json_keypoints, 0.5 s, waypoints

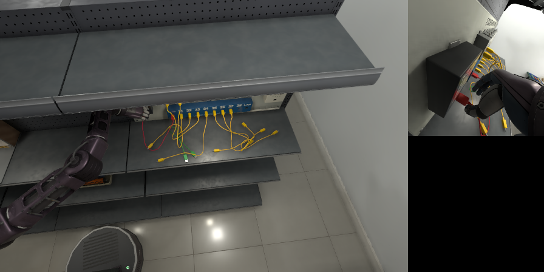R 499 -619 1209, 27 -7 -96, -17 -99 3, 30, tips 13 18 104, 17 61 105, 3 60 105, -10 62 102, -23 63 92. Base. Camera -144 -757 2001, 48 -13 -87, -28 -96 -1
{"arm": {"points": [466.9, -610.2, 1324.7, 503.1, -594.5, 1208.6, 494.7, -643.9, 1210.2], "thumb": [13.0, 17.9, 104.3], "index": [17.5, 60.9, 105.0], "middle": [3.2, 60.4, 105.0], "ring": [-10.1, 61.6, 102.3], "little": [-23.2, 62.8, 91.8]}, "base": [0.0, 0.0, 0.000]}

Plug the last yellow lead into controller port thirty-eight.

{"arm": {"points": [463.8, -609.4, 1326.4, 499.8, -593.2, 1210.2, 491.3, -643.0, 1211.7], "thumb": [12.8, 17.1, 104.3], "middle": [3.2, 60.3, 105.0], "ring": [-10.9, 62.0, 102.2], "little": [-23.3, 62.0, 91.7]}}
